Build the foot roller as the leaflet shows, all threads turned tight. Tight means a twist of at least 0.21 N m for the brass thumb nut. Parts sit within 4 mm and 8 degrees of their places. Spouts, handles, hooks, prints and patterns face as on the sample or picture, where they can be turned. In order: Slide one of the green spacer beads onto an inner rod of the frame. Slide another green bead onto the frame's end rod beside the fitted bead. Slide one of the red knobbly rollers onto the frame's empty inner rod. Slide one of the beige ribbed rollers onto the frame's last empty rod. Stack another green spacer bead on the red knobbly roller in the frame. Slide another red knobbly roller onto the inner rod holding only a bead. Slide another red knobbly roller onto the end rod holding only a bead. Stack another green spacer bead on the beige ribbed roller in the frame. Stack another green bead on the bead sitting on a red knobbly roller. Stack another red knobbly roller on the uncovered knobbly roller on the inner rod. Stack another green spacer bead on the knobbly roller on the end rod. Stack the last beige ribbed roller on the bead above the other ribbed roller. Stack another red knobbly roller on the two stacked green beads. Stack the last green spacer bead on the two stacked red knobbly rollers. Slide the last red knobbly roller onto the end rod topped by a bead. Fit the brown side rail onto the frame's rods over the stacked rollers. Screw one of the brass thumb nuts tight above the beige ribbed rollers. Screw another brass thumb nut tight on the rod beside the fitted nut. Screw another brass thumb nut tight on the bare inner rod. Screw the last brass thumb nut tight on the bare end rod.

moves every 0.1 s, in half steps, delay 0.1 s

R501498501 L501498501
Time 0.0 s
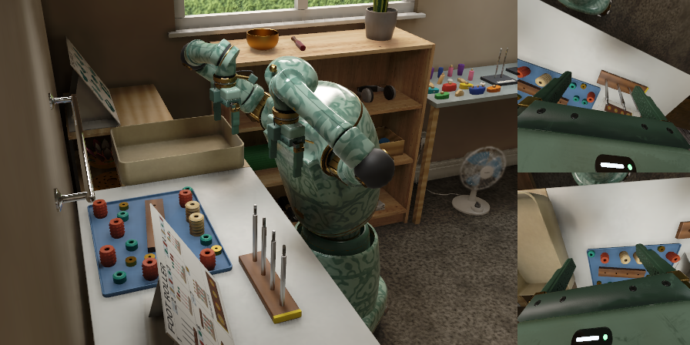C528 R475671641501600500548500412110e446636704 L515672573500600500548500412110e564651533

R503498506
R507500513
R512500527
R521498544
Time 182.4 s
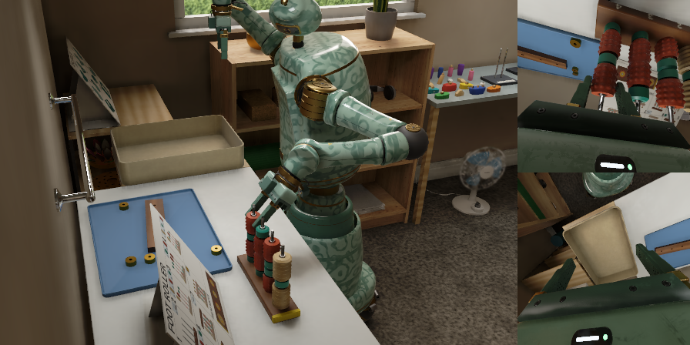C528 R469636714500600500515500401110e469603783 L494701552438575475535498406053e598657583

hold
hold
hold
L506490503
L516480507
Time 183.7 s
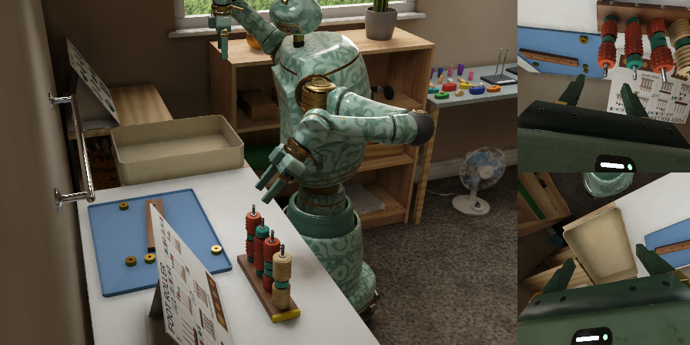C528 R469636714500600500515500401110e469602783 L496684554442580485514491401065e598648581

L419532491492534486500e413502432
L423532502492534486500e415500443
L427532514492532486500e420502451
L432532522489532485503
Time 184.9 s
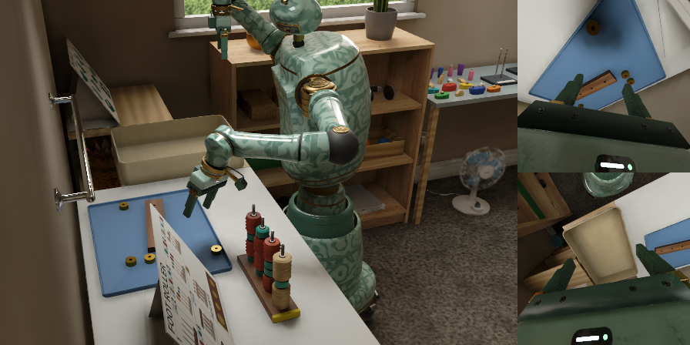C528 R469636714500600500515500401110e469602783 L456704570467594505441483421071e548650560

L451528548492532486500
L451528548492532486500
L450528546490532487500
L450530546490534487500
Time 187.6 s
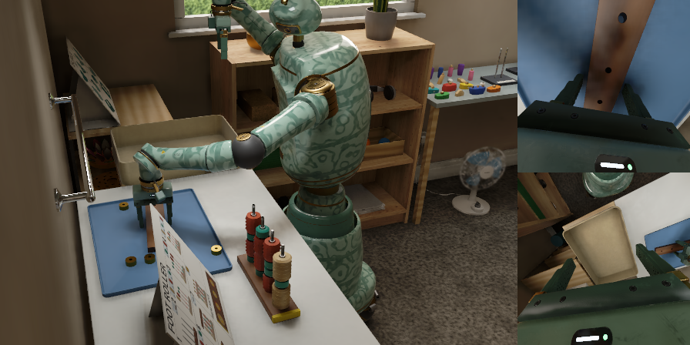C528 R469636714500600500515500401110e469602783 L423735599501600500402501481071e491664582

L501500502498500501460
L500500500498500501460
L502498499500500500460
L502498499500500500490
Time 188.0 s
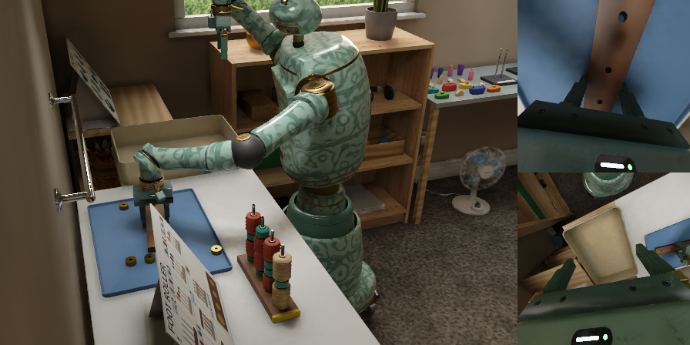C528 R469636714500600500515500401110e469602783 L423735599500600499402500481055e491664582

L500498500500500500490
L500498500500500500490
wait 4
L503488501
L504474500500498500500
L509456492
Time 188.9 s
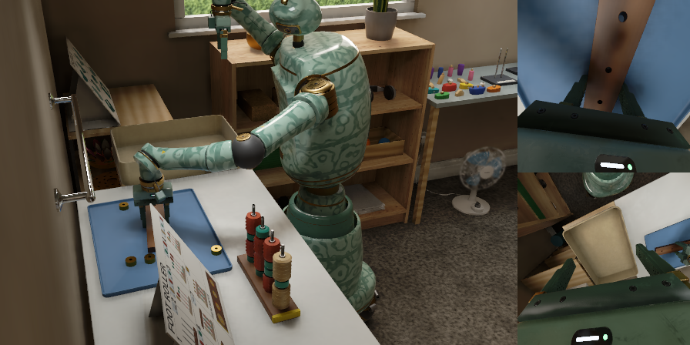C528 R469636714500600500515500401110e469602783 L424734599501600499402500481055e492663581

L520442482502498499500
L537438463502496499500
L553440447500494500500
L560442440500494500500
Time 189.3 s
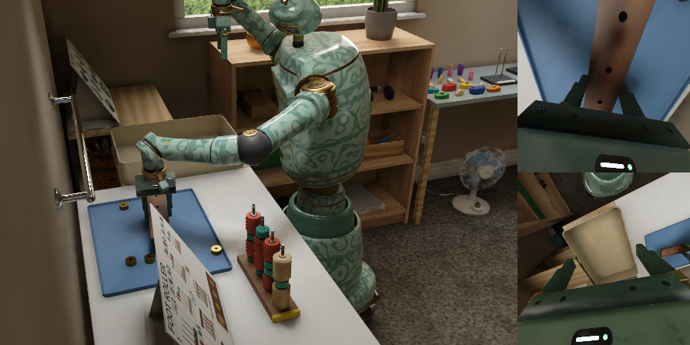C528 R469636714500600500515500401110e469602783 L428724595501600500402500479055e496659576

L562442439
L564442438499494498500
L564442438499494498500
L562442439502494499500
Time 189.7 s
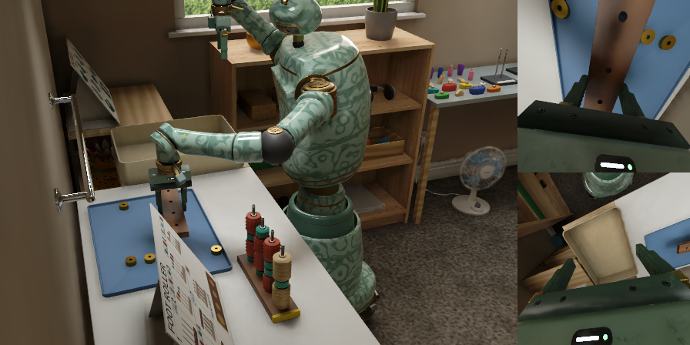C528 R469636714500600500515500401110e469603783 L441711582500600499403500475055e511653567

L561442438502494499500
L561444438500494500500
L562444439499494498500
L562442439499494498500
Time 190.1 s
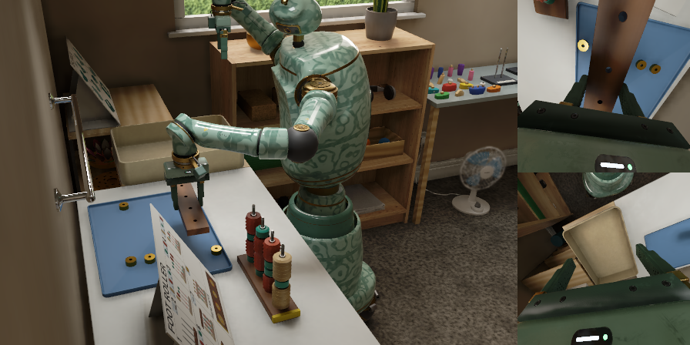C528 R469636714500600500515500401110e469603783 L455698567500600500404500471055e529648561

L561442438500494500500
L563446437500494500500
L566452435499494498500
L569464431
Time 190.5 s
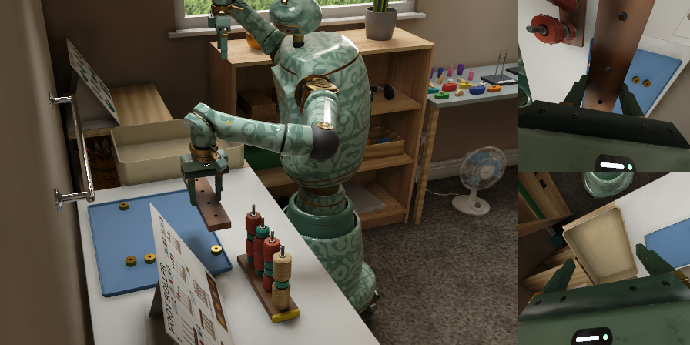C528 R469636714500600500515500401110e469602783 L469686553500600500406500466055e540647560

L571478430
L571488427500498500500
L572494429
L566500437
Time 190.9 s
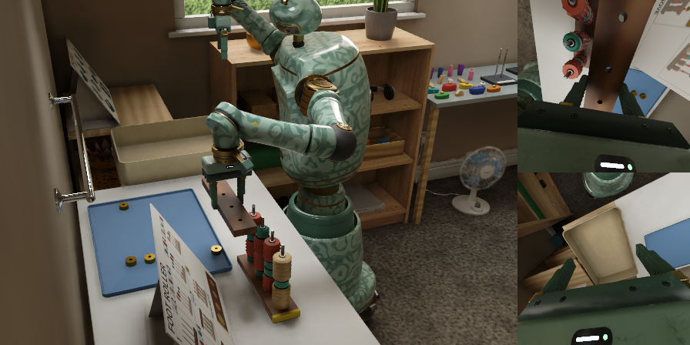C528 R469636714500600500515500401110e469602783 L484682538500600500406500465055e551648560

L553502447
L537500463
L522500478
hold
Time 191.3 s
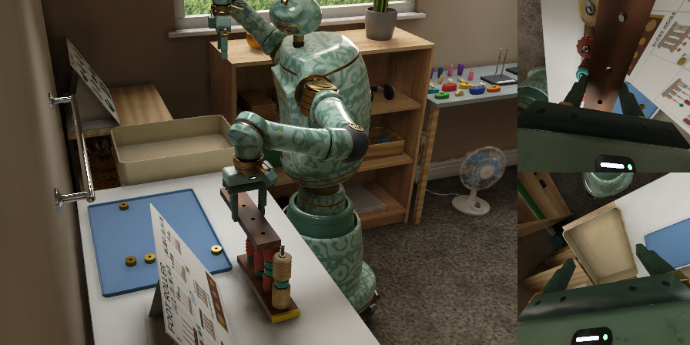C528 R469636714500600500515500401110e469602783 L494682528500600500406500465055e555648561

L503498498
hold
hold
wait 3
L509498504
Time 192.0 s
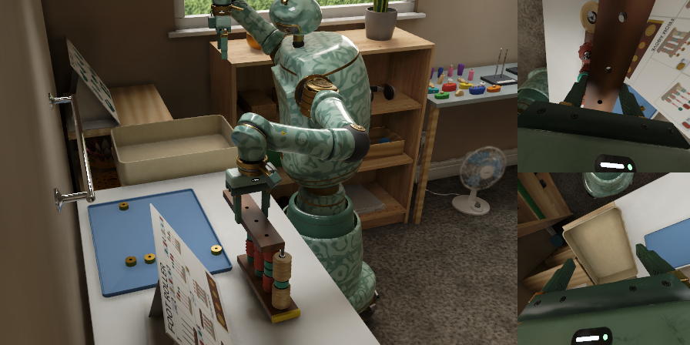C528 R469636714500600500515500401110e469602783 L495683527500600500406500465055e555648561

L519498510e517508502
L534500515e531514503
L543502519
L537508516502500499500
